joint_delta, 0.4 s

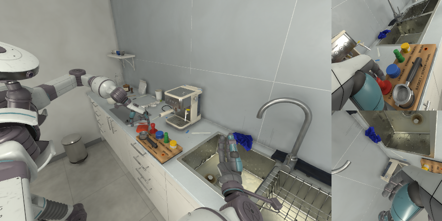R joints 115 91 -111 89 25 54 -117, 682 -591 324, 52 48 70, 47 53 -71, 36, tips 21 30 153, 34 86 155, 9 86 155. L joints 118 46 -103 123 60 -53 51, 633 30 136, 1 0 -100, -80 60 -1, 66, tips 22 2 153, 22 -115 154, 9 -54 93. Torso joints 487. Base. Camera 218 -811 696, 55 71 -45, 77 -63 -5

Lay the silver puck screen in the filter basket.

R500500500499500501501500t500500500m500500500 L512624482526471467558476t500482500i500518500m500500501 B500500500
